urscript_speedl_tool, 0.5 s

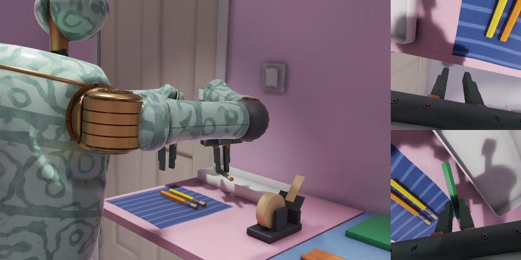R 88 326 1216, 8 100 -1, 96 -8 26, 13. L -77 353 1335, 0 100 0, -73 0 -68, 28. Base. Camera 414, 1 18 98, 100 -3 0

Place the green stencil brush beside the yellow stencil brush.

speedl(in_tool([0.030, -0.143, 0.081, 0.10, 0.08, -0.71]), a=5) # right
rq_move(254) # right
speedl(in_tool([0.000, 0.000, 0.000, 0.00, 0.00, 0.00]), a=5) # left
rq_move(190) # left
set_base([0.000, 0.000, 0.000])
